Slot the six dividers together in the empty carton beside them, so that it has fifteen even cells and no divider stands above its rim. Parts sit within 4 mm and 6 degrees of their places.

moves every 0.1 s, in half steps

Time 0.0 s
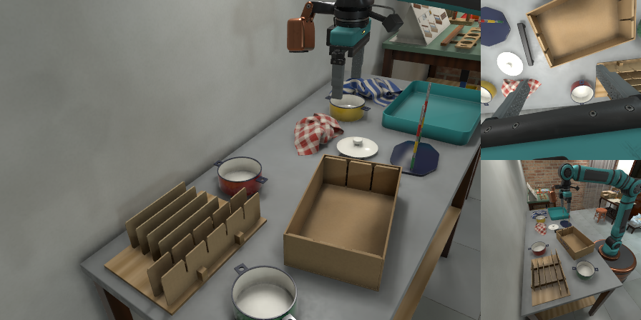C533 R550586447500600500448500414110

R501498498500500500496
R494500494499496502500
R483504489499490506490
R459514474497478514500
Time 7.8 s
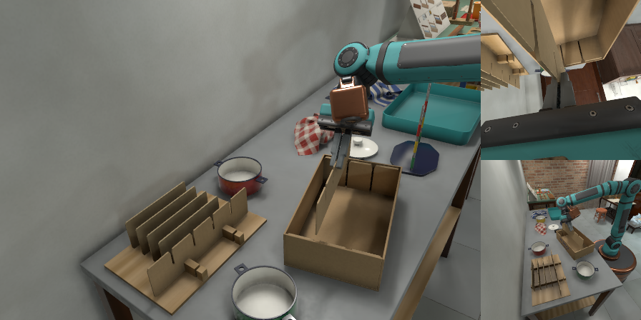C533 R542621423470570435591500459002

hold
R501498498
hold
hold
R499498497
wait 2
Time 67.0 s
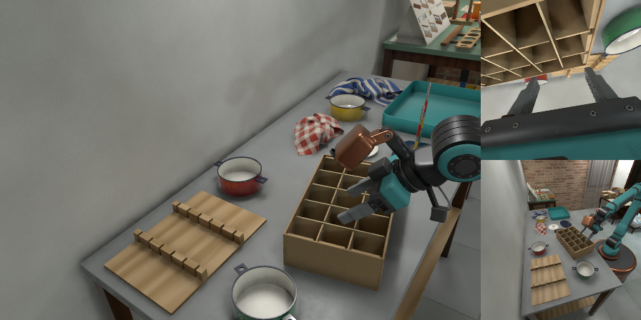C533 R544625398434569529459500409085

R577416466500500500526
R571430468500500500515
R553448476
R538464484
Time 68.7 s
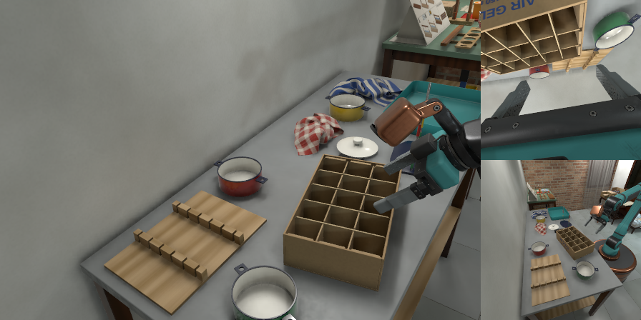C533 R556613393434569529459500409110

hold
hold
hold
hold
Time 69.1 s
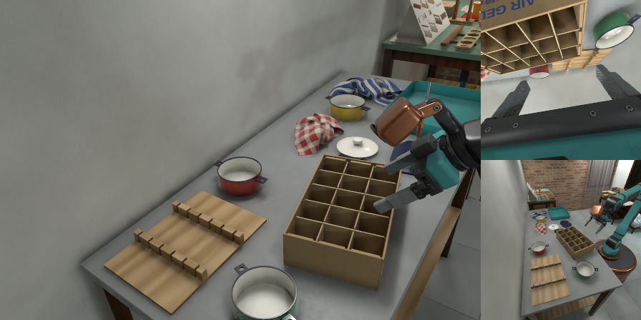C533 R556613393434569529459500409110

done
